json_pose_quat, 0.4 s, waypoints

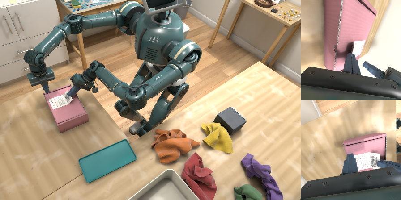R 611 -171 124, 0 0 -100, -99 11 0, 0. L 521 -101 100, 72 -19 -66, 66 -7 74, 0. Base. Camera 746 684 985, -47 -44 -76, -76 64 10
{"right": {"position": [0.611, -0.171, 0.124], "rotation": [0.000, 0.666, -0.746, 0.002], "gripper": 0.000}, "left": {"position": [0.521, -0.101, 0.100], "rotation": [0.337, 0.694, 0.592, 0.234], "gripper": 0.000}, "base": [0.000, 0.000, 0.000]}

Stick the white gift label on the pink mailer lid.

{"right": {"position": [0.611, -0.114, 0.091], "rotation": [0.000, 0.671, -0.742, 0.003]}, "left": {"position": [0.521, -0.102, 0.099], "rotation": [0.338, 0.698, 0.589, 0.229]}}
